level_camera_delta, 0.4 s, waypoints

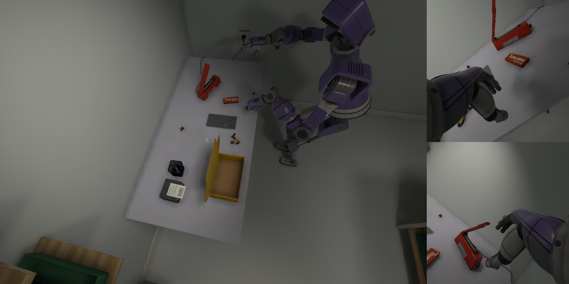R 166 916 1157, -58 82 -3, -82 -58 -4, 72, tips 15 3 124, 24 90 126, 6 90 125, -10 40 66. L 191 1130 833, 0 100 0, 97 0 -26, 50, tips 15 -14 124, 24 -79 126, 6 -79 125, -10 -40 67. Base. Camera 1972, -7 89 46, 100 8 0

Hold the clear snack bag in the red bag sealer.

R496502498500500499501t500499500i500500500m500500500r500500500 L496502499500500499499t500500500i500500500m501500500r500499500 B585549515
